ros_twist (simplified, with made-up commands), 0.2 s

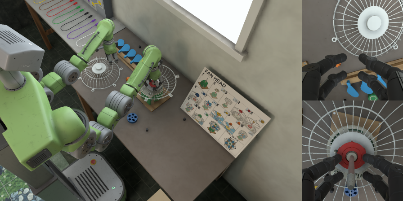R 614 -7 143, 0 0 -100, 24 -97 0, 35, tips 19 -26 147, 18 26 147, -18 26 146, -18 -26 147. L 546 279 159, 0 0 -100, 33 94 0, 20, tips 19 18 147, 18 -18 146, -18 -18 147, -18 18 147. Base. Camera 35 -659 1350, 35 40 -84, 75 -66 0

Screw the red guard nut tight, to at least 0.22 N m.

right_twist: {linear: {x: 0.000, y: 0.002, z: -0.009}, angular: {x: 0.01, y: 0.00, z: -0.04}}
right_gripper: {position: 0.036}
right_thumb: {thumb_x: 0.000, thumb_y: 0.000, thumb_z: 0.000}
right_index: {index_x: 0.000, index_y: 0.000, index_z: 0.000}
right_middle: {middle_x: 0.000, middle_y: 0.000, middle_z: 0.000}
right_ring: {ring_x: 0.000, ring_y: 0.000, ring_z: 0.000}
left_twist: {linear: {x: 0.000, y: 0.000, z: 0.000}, angular: {x: 0.00, y: 0.00, z: 0.00}}
left_gripper: {position: 0.020}
left_thumb: {thumb_x: 0.000, thumb_y: 0.000, thumb_z: 0.000}
left_index: {index_x: 0.000, index_y: 0.000, index_z: 0.000}
left_middle: {middle_x: 0.000, middle_y: 0.000, middle_z: 0.000}
left_ring: {ring_x: 0.000, ring_y: 0.000, ring_z: 0.000}
cmd_vel: {linear: {x: 0.000, y: 0.000}, angular: {z: 0.00}}
